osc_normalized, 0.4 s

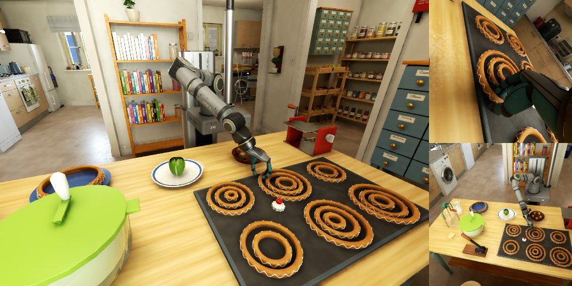R 534 -5 31, -1 0 -100, 76 64 -1, 22, tips 13 22 104, 18 56 105, 3 57 105. Base. Camera 1024 -396 433, -84 36 -41, 39 92 -1

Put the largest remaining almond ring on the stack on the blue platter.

[-0.019, -0.016, -0.037, 0.000, 0.000, 0.000, 0.47, 0.000, 0.000, 0.000, 0.000, 0.000, 0.000, 0.006, -0.007, 0.006, 0.000, 0.000, 0.000]
